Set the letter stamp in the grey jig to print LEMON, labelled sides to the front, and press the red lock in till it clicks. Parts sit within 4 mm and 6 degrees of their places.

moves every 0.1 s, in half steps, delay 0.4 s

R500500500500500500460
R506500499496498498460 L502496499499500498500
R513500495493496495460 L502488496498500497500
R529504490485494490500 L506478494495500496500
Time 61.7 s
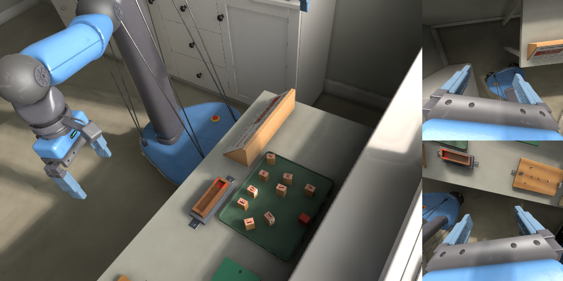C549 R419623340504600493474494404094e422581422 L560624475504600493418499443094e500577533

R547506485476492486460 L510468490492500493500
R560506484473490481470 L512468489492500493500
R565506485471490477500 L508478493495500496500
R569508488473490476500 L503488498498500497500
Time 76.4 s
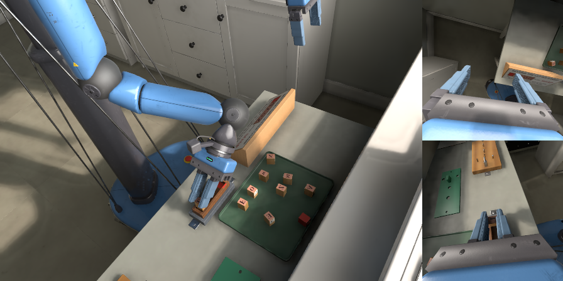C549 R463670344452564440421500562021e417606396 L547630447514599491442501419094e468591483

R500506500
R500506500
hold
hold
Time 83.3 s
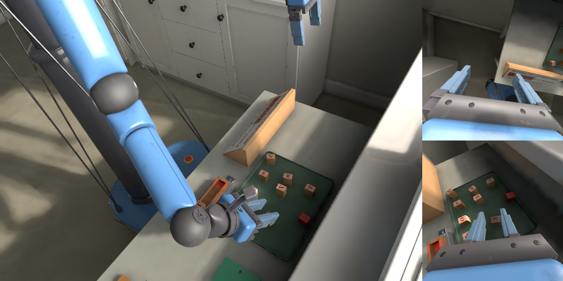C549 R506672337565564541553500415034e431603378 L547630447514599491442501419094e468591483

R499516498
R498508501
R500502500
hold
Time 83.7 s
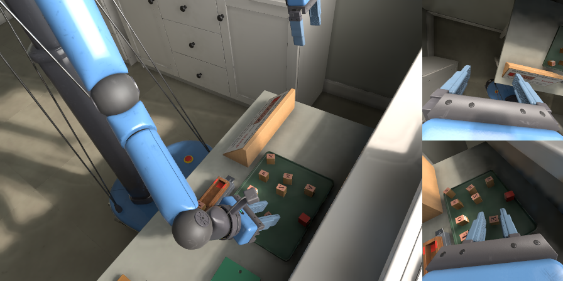C549 R506674337565564541553500415034e432603376 L547630447514599491442501419094e468591483

R500500500
R498500501500500500466
hold
hold
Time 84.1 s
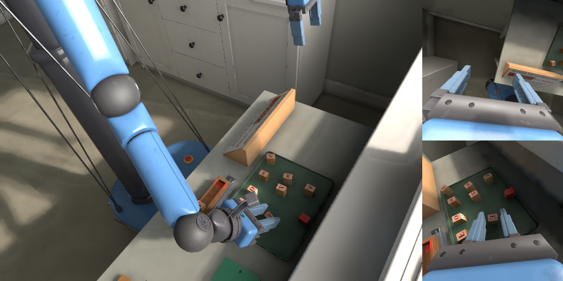C549 R506677337565564540553500415034e432603375 L547630447514599491442501419094e468591483

hold
hold
hold
hold
hold
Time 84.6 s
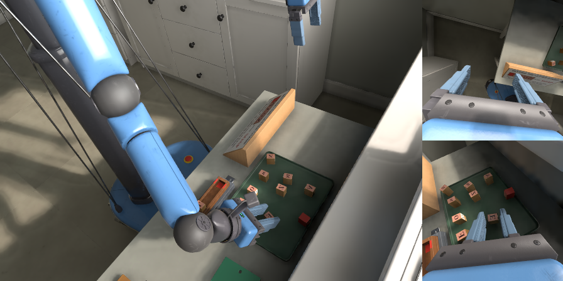C549 R506677337565564540553500415026e432603375 L547630447514599491442501419094e468591483

R500492500496500498500
R502484499493500495500
R507470496486504492500
R516460491483512487500
R523464487486522483500
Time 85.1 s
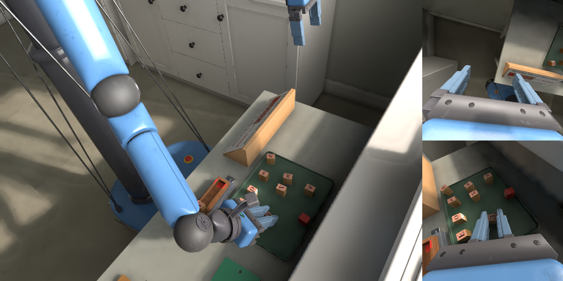C549 R506676337565564540553499415021e432603375 L547630447514599491442501419094e468591483

R529476483490528483500
R531484482496532484500
R530484480497534483500
R526486481500534484500
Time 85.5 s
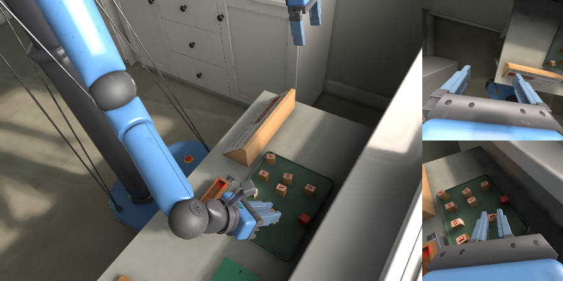C549 R509670335572563529547487413021e429604381 L547630447514599491442501419094e468591483

R524486482501534486500
R520488482501534486500
R516488484504534486500
R512488481505534485500
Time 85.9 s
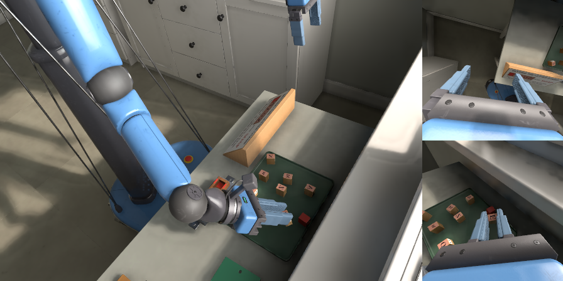C549 R515666331584554508522479405021e425605388 L547630447514599491442501419094e468591483

R510490481505534485500
R506492483506534487500
R503490485507534489500
R498490485507534489500
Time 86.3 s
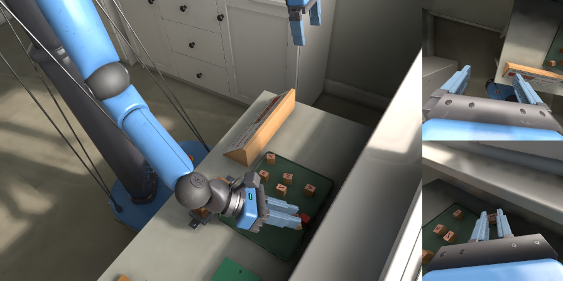C549 R520663327588545486494481402021e423606393 L547630447514599491442501419094e468591483

R494492485507534489500
R490492487507534489500
R487494489509534488500
R483494491509534488500
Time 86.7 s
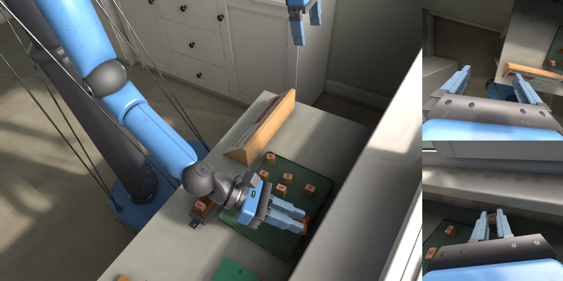C549 R521661323586538465467488406021e420606396 L547630447514599491442501419094e468591483

R482492492510532490500
R478494494510532490500
R475496496511534491500
R472496500511534491500
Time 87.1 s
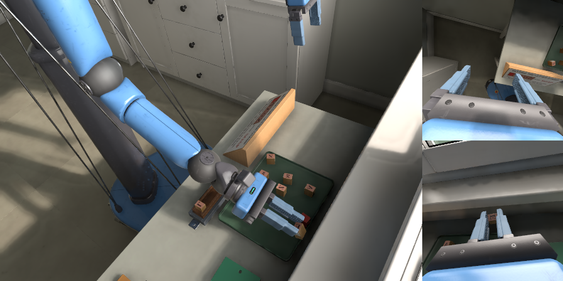C549 R519660320577533446443498418021e418606398 L547630447514599491442501419094e468591483

R470496501511534491500
R469498502511534491500
R466500506511534491500
R464498509512534493500
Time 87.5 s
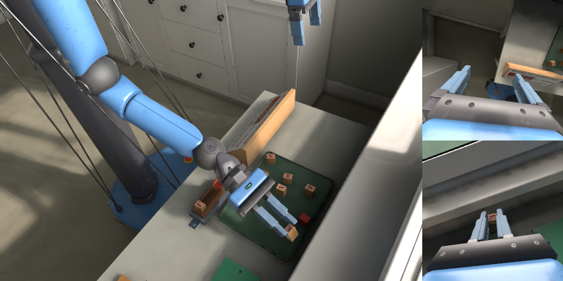C549 R513659319564533430424509435021e415606399 L547630447514599491442501419094e468591483

R461498513514532492500
R462500517514532492500
R460502518513534495500
R457502522514534496500
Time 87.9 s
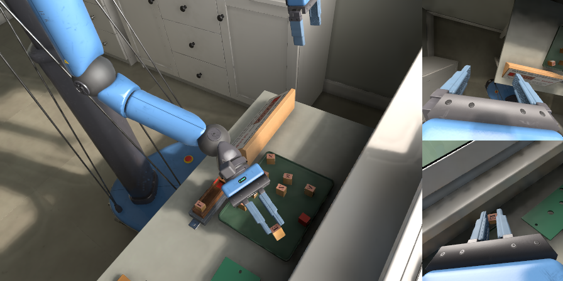C549 R506659320546536419411519458021e413605399 L547630447514599491442501419094e468591483

R457502525514534496500
R457502529515534498500
R456504532516534500500
R455506535516534500500
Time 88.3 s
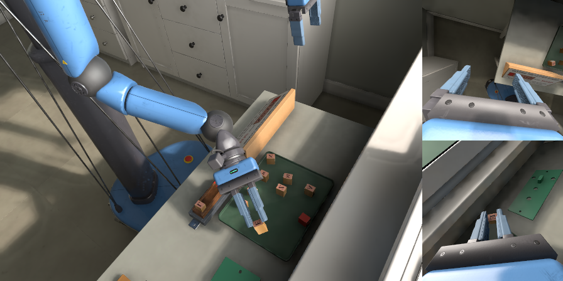C549 R497659324527543414405527484021e411605399 L547630447514599491442501419094e468591483

R455506538516534500500
R455506538516532504500
R456506539516532507500
R457506541517532509500
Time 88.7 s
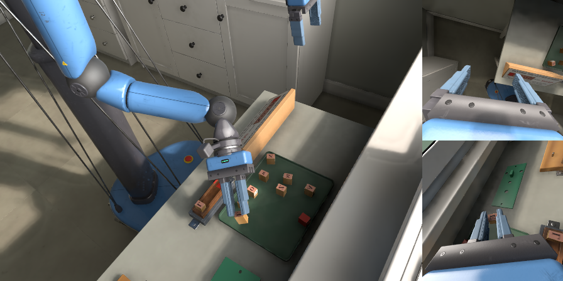C549 R489660330508552415405529509021e410605398 L547630447514599491442501419094e468591483

R457508541516532512500
R458510540514532513500
R462512538513530515500
R474522527511520519500
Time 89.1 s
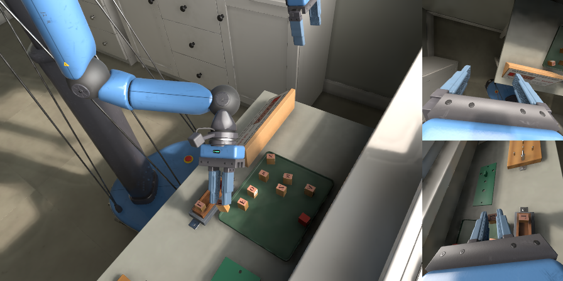C549 R477661340483563424411522539021e410605397 L547630447514599491442501419094e468591483

R486528512506510519500
R494522506503504512500
R498512501501500506500
hold
